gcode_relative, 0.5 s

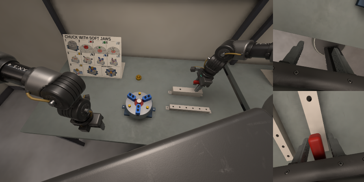R 426 -534 910, 3 6 -100, 92 -39 1, 44. L 332 121 973, 0 0 -100, -38 -92 0, 69. Base. Head -17 56. Camera 119 -22 1511, 54 -17 -83, -30 -96 0

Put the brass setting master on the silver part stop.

T1 G91 G1 X10.6 Y15.9 Z71.0
